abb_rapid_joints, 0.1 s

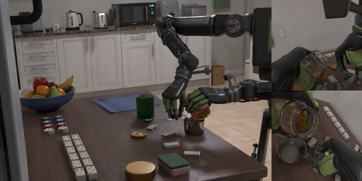R joints 7 92 -37 133 30 -55 81, 358 -373 56, -1 0 -100, 96 -26 -1, 15, tips 15 31 124, 24 61 126, 7 62 125, -10 41 61, -22 40 56. L joints 53 -3 -91 86 155 39 -75, 418 -298 107, 25 -70 -67, -69 36 -63, 34, tips 16 -13 123, 25 -66 124, 10 -59 127, -12 -67 121, -27 -74 109. Torso joints 367. Camera 1690 157 507, -86 -46 -24, -46 89 -4
T_ROB_R: MoveAbsJ [6.8,92.0,-37.0,132.6,30.4,-54.6,81.3], vmax, fine, tool0;
T_ROB_R: g_MoveTo 15.2;
T_ROB_R: Set_thumb [15.2,30.9,124.3];
T_ROB_R: Set_index [23.6,60.6,125.6];
T_ROB_R: Set_middle [6.6,61.6,125.3];
T_ROB_R: Set_ring [-9.9,40.7,61.2];
T_ROB_R: Set_little [-21.6,39.8,56.0];
T_ROB_L: MoveAbsJ [53.2,-3.4,-91.4,86.0,155.0,39.2,-74.7], vmax, fine, tool0;
T_ROB_L: g_MoveTo 34.5;
T_ROB_L: Set_thumb [16.5,-12.7,122.7];
T_ROB_L: Set_index [25.3,-65.8,124.4];
T_ROB_L: Set_middle [9.7,-58.5,126.5];
T_ROB_L: Set_ring [-12.4,-67.4,121.0];
T_ROB_L: Set_little [-26.6,-74.5,109.0];
Set_torso [367.0];

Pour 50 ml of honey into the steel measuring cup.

T_ROB_R: g_MoveTo 0.5;
T_ROB_R: Set_thumb [15.4,35.9,123.3];
T_ROB_R: Set_index [22.9,56.7,124.9];
T_ROB_R: Set_middle [5.7,58.7,124.2];
T_ROB_R: Set_ring [-9.9,41.8,59.8];
T_ROB_R: Set_little [-21.6,40.8,54.0];
T_ROB_L: MoveAbsJ [53.4,-3.4,-91.5,86.2,155.4,39.5,-74.9], vmax, fine, tool0;
T_ROB_L: g_MoveTo 19.1;
T_ROB_L: Set_thumb [19.2,-56.4,110.8];
T_ROB_L: Set_index [19.8,-40.6,115.7];
T_ROB_L: Set_middle [5.4,-39.5,118.0];
T_ROB_L: Set_ring [-12.4,-63.2,119.9];
T_ROB_L: Set_little [-27.6,-71.3,109.0];
